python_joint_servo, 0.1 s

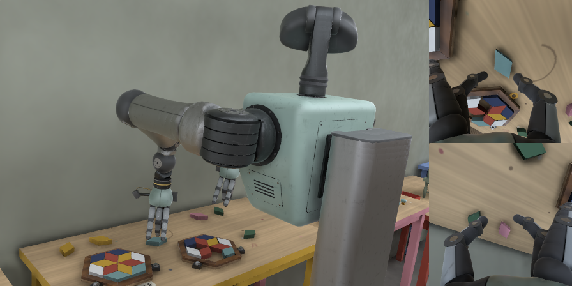R joints 100 40 -121 85 -66 10 15, 586 -301 109, 0 0 -100, -50 87 0, 46, tips 0 -33 145, 23 100 131, 0 31 147, -23 101 131. L joints 94 6 -120 75 -63 11 -60, 567 33 61, -1 1 -100, 76 -65 -1, 47, tips 0 33 145, 23 -101 131, 0 -31 147, -23 -101 131. Torso joints 835. Base. Camera -505 818 646, 72 -67 -20, -67 -74 10
right.servo_j([1.754, 0.692, -2.109, 1.479, -1.159, 0.171, 0.266])
right.gripper.move(0.046)
right.move_thumb(0.000, -0.033, 0.145)
right.move_index(0.023, 0.100, 0.131)
right.move_middle(0.000, 0.031, 0.147)
right.move_ring(-0.023, 0.101, 0.131)
left.servo_j([1.633, 0.099, -2.091, 1.310, -1.097, 0.189, -1.042])
left.gripper.move(0.047)
left.move_thumb(0.000, 0.033, 0.145)
left.move_index(0.023, -0.101, 0.131)
left.move_middle(0.000, -0.031, 0.147)
left.move_ring(-0.023, -0.101, 0.131)
torso.move(0.835)
base.move(0.000, 0.000, 0.000)

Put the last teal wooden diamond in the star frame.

right.servo_j([1.754, 0.693, -2.109, 1.481, -1.159, 0.171, 0.267])
right.gripper.move(0.047)
right.move_index(0.023, 0.103, 0.129)
right.move_ring(-0.023, 0.103, 0.129)
left.servo_j([1.612, 0.094, -2.110, 1.279, -1.069, 0.186, -1.088])
left.move_index(0.023, -0.103, 0.130)
left.move_ring(-0.023, -0.103, 0.130)
